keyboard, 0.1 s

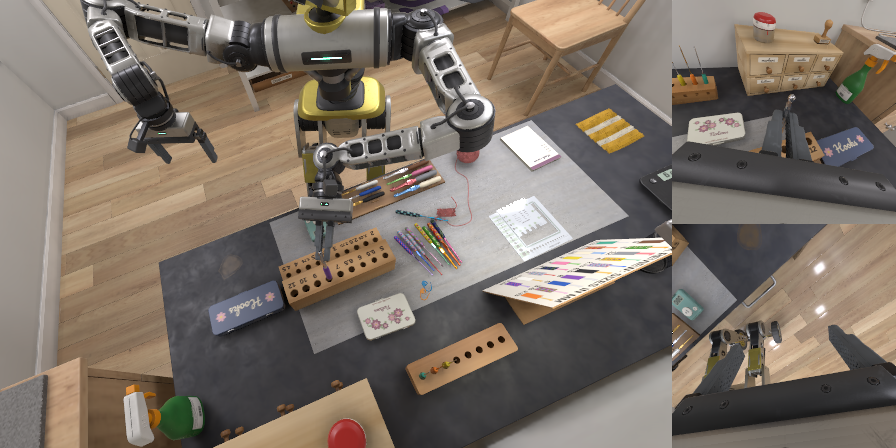R -419 581 525, 0 100 0, -100 0 6, 110. L -92 637 275, -11 40 -91, -99 0 12, 7. Base. Camera 835, -9 87 48, 99 10 0

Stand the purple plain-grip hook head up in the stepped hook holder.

L> f3 x7
